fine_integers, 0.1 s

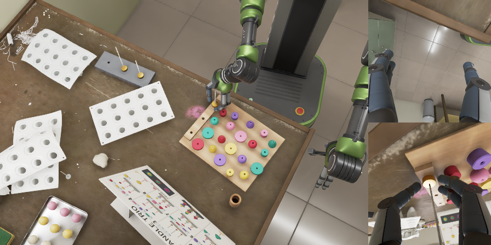R 470 -267 38, 39 -15 -91, 57 82 11, 31, tips 0 -25 146, 12 24 147, -12 23 147. L 627 163 94, 0 0 -100, -100 0 0, 126, tips 0 75 145, 12 -74 147, -12 -74 147. Camera 1074 -136 1357, -35 -16 -92, -28 96 -6
46969,-26750,3774,8385,25751,-242,3133,0,-2483,14564,1152,2384,14684,-1151,2337,14681,62685,16343,9391,22243,-22185,-23,12610,0,7519,14543,1151,-7409,14652,-1151,-7409,14653

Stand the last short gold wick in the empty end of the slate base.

46984,-26750,3745,8383,25752,-245,1580,0,-1383,14564,1151,1284,14684,-1151,1837,14681,62716,16344,9372,22245,-22182,-22,12610,0,7520,14542,1151,-7410,14652,-1152,-7410,14652
